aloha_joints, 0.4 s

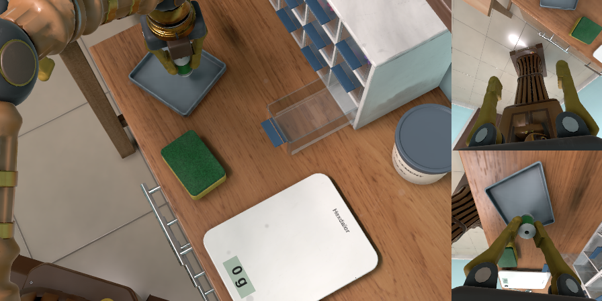R joints 117 -15 -22 73 35 -51 -54, 570 -237 71, -1 0 -100, 55 -84 0, 18. L joints 116 2 81 82 116 87 -102, 426 -64 254, 0 0 -100, 0 -100 0, 100. Torso joints 371. Camera 125 -504 999, 32 16 -93, 29 -95 -6
[2.020, 0.034, 1.420, 1.434, 2.017, 1.510, -1.789, 1.00, 2.035, -0.261, -0.387, 1.269, 0.606, -0.891, -0.934, 0.18, 0.371]

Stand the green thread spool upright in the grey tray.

[2.020, 0.035, 1.421, 1.435, 2.017, 1.509, -1.789, 1.00, 2.006, -0.260, -0.330, 1.235, 0.554, -0.862, -0.865, 0.01, 0.371]
